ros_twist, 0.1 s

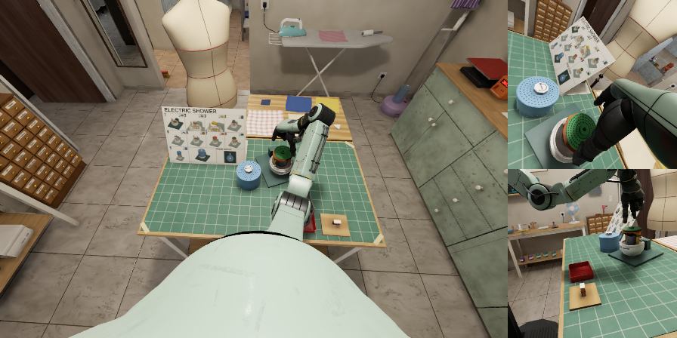R 729 -102 1066, -1 1 -100, 72 70 0, 74, tips 19 -8 149, 19 118 150, 8 53 90, -14 48 80. Camera 103 3 1750, 58 3 -81, 5 -100 0

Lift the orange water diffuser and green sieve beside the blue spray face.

twist: {linear: {x: 0.011, y: -0.019, z: -0.045}, angular: {x: 0.00, y: 0.00, z: 0.00}}
gripper: {position: 0.074}
thumb: {thumb_x: 0.000, thumb_y: 0.000, thumb_z: 0.000}
index: {index_x: 0.000, index_y: 0.000, index_z: 0.000}
middle: {middle_x: 0.000, middle_y: 0.000, middle_z: 0.000}
ring: {ring_x: 0.000, ring_y: 0.000, ring_z: 0.000}
